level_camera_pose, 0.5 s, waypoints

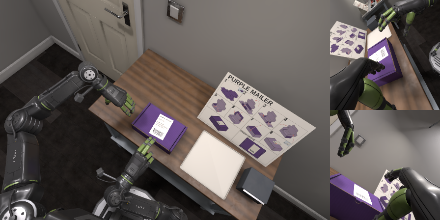R -18 827 194, 48 58 66, 33 -82 47, 96, tips 15 -12 123, 24 106 124, 7 106 126, -10 40 66, -21 40 59. L -155 804 373, 0 100 0, -91 0 42, 96, tips 15 13 123, 21 -105 125, 4 -106 125, -13 -107 122, -28 -104 102. Base. Camera 1810, 6 91 42, 100 -7 0
R495707298548558566533418547096t500500500i500500500m500500500r500500500l500500500 L461701343500600500409500542096t500500500i500500500m500500500r500500500l500500500 B500500500

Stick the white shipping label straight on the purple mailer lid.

done
